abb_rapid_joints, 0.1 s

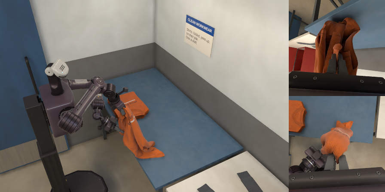R joints 15 130 27 130 -71 43 140, 377 -270 1232, 34 5 -94, 17 -99 0, 9. L joints 78 2 -92 113 -53 -64 133, 390 -211 1015, 64 -55 -53, 65 76 0, 4. Torso joints 742. Base. Camera -57 -1422 2237, 37 72 -58, 89 -46 -1
T_ROB_R: MoveAbsJ [15.3,129.5,26.7,129.8,-71.3,43.0,140.1], vmax, fine, tool0;
T_ROB_R: g_MoveTo 8.5;
T_ROB_L: MoveAbsJ [77.7,2.4,-92.3,113.1,-53.5,-63.6,133.4], vmax, fine, tool0;
T_ROB_L: g_MoveTo 3.9;
Set_torso [741.9];
Set_base [0.0,0.0,0.0];

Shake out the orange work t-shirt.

T_ROB_R: MoveAbsJ [15.4,129.5,26.8,129.9,-71.3,43.1,140.1], vmax, fine, tool0;
T_ROB_R: g_MoveTo 5.4;
T_ROB_L: MoveAbsJ [78.3,5.8,-90.1,116.5,-55.6,-60.0,132.6], vmax, fine, tool0;
T_ROB_L: g_MoveTo 0.0;
